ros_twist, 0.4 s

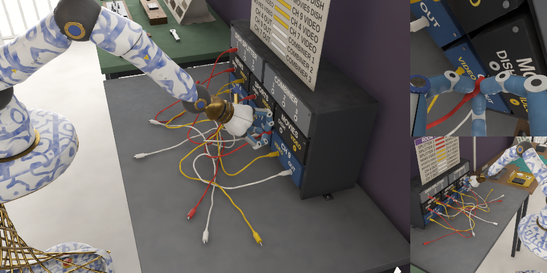R 742 -155 951, 80 -1 -59, 29 -87 41, 10, tips 0 -14 132, 10 5 131, -11 7 133. Base. Camera 315 -970 1628, 23 76 -60, 96 -30 -1

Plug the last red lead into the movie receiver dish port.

twist: {linear: {x: 0.013, y: 0.001, z: 0.002}, angular: {x: 0.00, y: 0.00, z: 0.00}}
gripper: {position: 0.000}
thumb: {thumb_x: 0.000, thumb_y: 0.000, thumb_z: 0.000}
index: {index_x: 0.003, index_y: 0.001, index_z: 0.001}
middle: {middle_x: 0.000, middle_y: 0.000, middle_z: 0.000}
cmd_vel: {linear: {x: 0.000, y: 0.000}, angular: {z: 0.000}}
